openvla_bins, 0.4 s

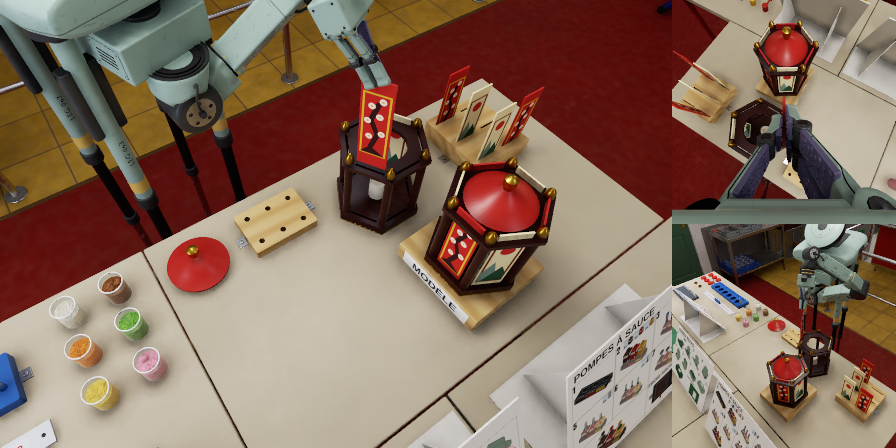R 65 -239 730, 48 66 58, -42 75 -51, 3. Base. Camera 902, 2 -55 -84

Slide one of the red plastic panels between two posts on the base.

128 130 130 128 127 129 0 128 128 128
